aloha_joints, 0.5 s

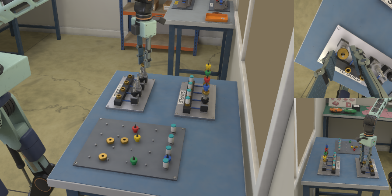R joints -23 59 45 71 -42 65 -164, 454 452 102, 1 1 -100, 81 -59 0, 35. Torso joints 397. Base. Camera 863 -750 673, -27 82 -51, 95 31 0
[-0.405, 1.034, 0.777, 1.234, -0.725, 1.142, -2.865, 0.26, 0.397, 0.000, 0.000, 0.000]

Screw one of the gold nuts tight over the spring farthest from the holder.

[-0.406, 1.033, 0.775, 1.235, -0.723, 1.141, -2.856, 0.14, 0.397, 0.000, 0.000, 0.000]
